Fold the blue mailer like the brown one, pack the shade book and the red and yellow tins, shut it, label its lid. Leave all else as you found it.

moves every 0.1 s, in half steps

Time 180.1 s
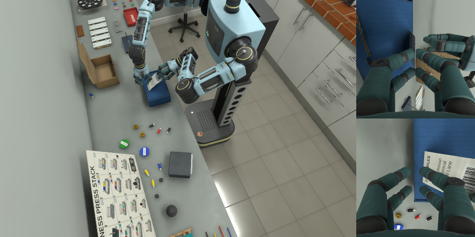C564 R444725421496600499595504530013t519485631i519514631m481515631r481486632e469643491 L468722429416548473454412485000t518506630i519494630m481493630r481505630e509678370

hold
L502500501
hold
R506504502 L502508499
R513510504 L502522501
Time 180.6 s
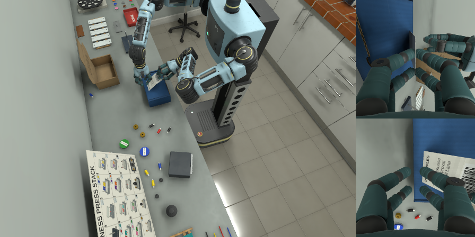C564 R444725422496600499595504530013t519485631i519514631m481515631r481486632e469643491 L468723429416548473454412485000t518506630i519493630m481493630r481505630e509678370

R519518507 L502534501e502508507
R523520508 L504540501
R526526509 L508538502
R532534511 L510534503
R532538511 L512524503
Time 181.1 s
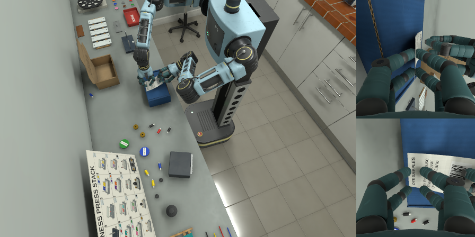C564 R448729423496600499595504530013t519485631i519514631m481515631r481486632e469645492 L469730430416548473454412485000t518506630i519493630m481493630r481505630e510681372

R521538506
R510534503
R502530499
R501524498
Ri500501500
